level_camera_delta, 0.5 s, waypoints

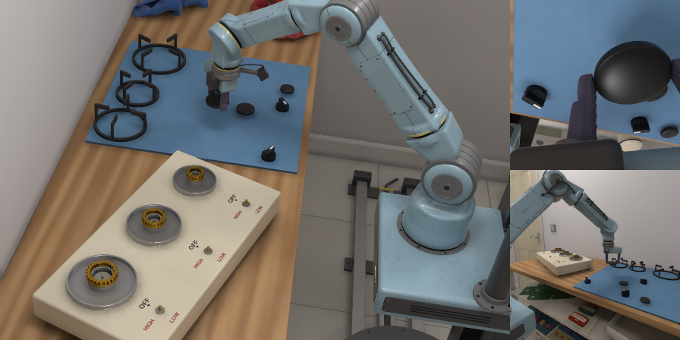R 29 1147 1618, -2 100 1, -45 -1 89, 58. Base. Camera 1252, 6 64 77, 100 -9 0

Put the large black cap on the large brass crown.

R428473318500494499496 B500500500
